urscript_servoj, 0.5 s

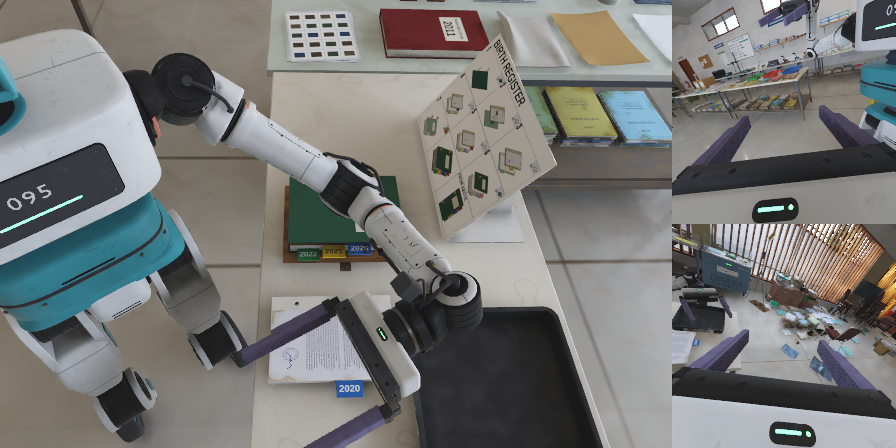R joints 35 73 24 140 -88 75 15, 400 -241 1289, 84 45 -29, 52 -82 25, 128. L joints 48 37 -27 77 -52 90 -75, 488 115 1086, -17 -97 -16, -98 19 -10, 128. Torso joints 370. Base. Camera 632 69 1656, -44 38 -81, 60 80 5
servoj([0.6156, 1.2804, 0.4236, 2.4461, -1.5306, 1.3113, 0.2664]) # right
rq_move(0) # right
servoj([0.8408, 0.6419, -0.4766, 1.3415, -0.9112, 1.5686, -1.3150]) # left
rq_move(0) # left
set_torso([0.370])
set_base([0.000, 0.000, 0.0000])

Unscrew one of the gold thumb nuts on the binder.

servoj([0.6191, 1.2864, 0.4149, 2.4464, -1.5330, 1.3031, 0.2700]) # right
servoj([0.8332, 0.6477, -0.4728, 1.3522, -0.9113, 1.5599, -1.3116]) # left
set_base([0.000, 0.000, 0.2848])
